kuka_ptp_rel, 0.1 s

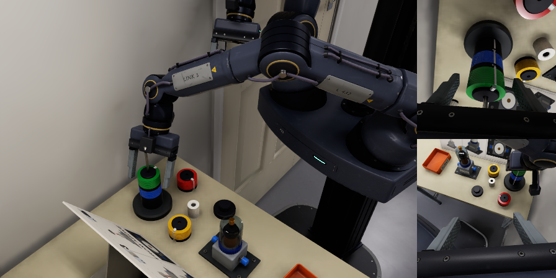R joints 9 -31 -2 146 15 38 -65, 275 -194 1098, 48 38 -79, 62 -78 0, 86. L joints -40 81 7 55 -56 64 -75, 548 -156 907, 38 25 -89, -55 84 0, 86. Torso joints 587. Base. Camera 822 477 1622, -44 -61 -66, -82 58 1

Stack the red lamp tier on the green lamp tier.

L: PTP_REL {A1 -0.63, A2 -1.62, A3 0.75, A4 0.78, A5 0.95, A6 1.15, A7 -0.19}
